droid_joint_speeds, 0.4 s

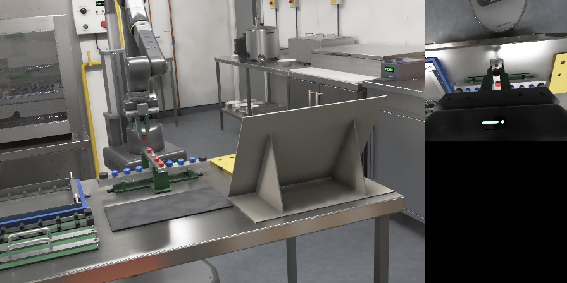R joints 9 11 115 0 54 2, 342 -112 135, 0 -1 -100, 18 98 -1, 14. Torso joints 470. Base. Camera 1858 -686 524, -85 47 -26, 50 86 -8

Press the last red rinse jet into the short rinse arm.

[0.01, 0.00, 0.06, 0.02, -0.12, 0.00, 1.00, 0.000, 0.000, 0.000, 0.000]
